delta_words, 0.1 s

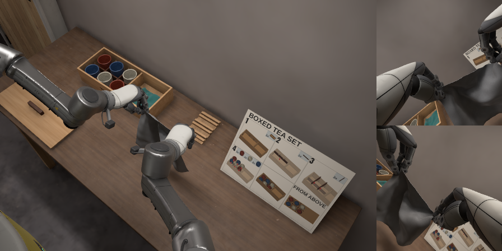R -40 963 584, 12 96 24, 43 -26 86, 0, tips 18 47 133, 26 58 136, 6 56 135, -11 52 131. L -174 947 712, 26 95 17, -70 31 -64, 0, tips 18 -45 135, 27 -56 136, 6 -54 135, -11 -52 131. Base. Camera 1300, -2 83 56, 100 2 0

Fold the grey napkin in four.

R right 0 open 1t501510496i498491496m500499499r500500500 L right 0 open 1t502483494i496513495m500504498r500500500 B500500500
